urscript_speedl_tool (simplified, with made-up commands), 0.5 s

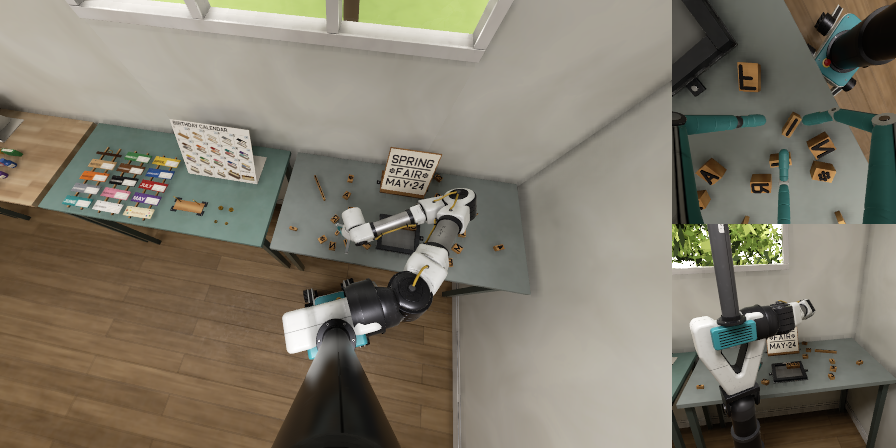R 62 1084 329, 0 100 0, -96 0 -29, 57, tips 0 -35 180, 30 18 180, -30 17 180. Base. Camera 1124, 0 93 36, 100 0 0

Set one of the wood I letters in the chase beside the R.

speedl(in_tool([-0.001, 0.002, 0.036, 0.01, 0.01, -0.02]), a=5)
rq_move(172)
set_thumb([0.000, 0.000, 0.000])
set_index([0.000, 0.000, 0.000])
set_middle([0.000, 0.000, 0.000])
set_base([0.000, 0.000, 0.000])
